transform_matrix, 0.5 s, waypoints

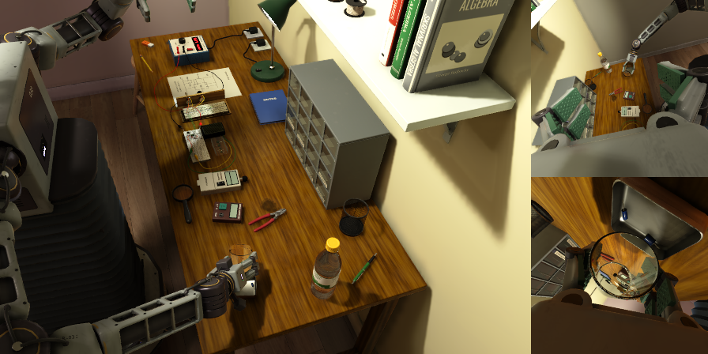R 566 -319 57, 44 67 -60, -89 27 -36, 71. L 484 160 569, 18 -83 -52, -98 -19 -3, 112. Camera 452 -966 1128, 18 66 -73, 97 -24 2
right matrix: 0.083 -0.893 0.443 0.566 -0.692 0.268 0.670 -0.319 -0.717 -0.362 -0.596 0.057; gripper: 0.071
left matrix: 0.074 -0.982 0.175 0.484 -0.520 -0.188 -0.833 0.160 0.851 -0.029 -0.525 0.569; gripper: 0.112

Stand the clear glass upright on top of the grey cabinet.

right matrix: 0.419 -0.793 0.442 0.614 -0.843 -0.159 0.514 -0.280 -0.338 -0.588 -0.735 0.194; gripper: 0.055
left matrix: 0.073 -0.982 0.176 0.484 -0.520 -0.188 -0.833 0.160 0.851 -0.030 -0.524 0.569
